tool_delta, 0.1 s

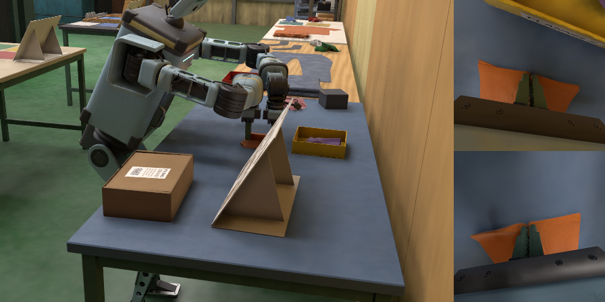R 105 648 1956, 1 100 0, 14 0 99, 3. L 203 647 1942, 0 100 0, -15 0 -99, 4. Base. Camera 662, 1 34 94, 100 -3 0

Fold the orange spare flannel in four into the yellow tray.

R500500500500500500497 L501500500500500500499
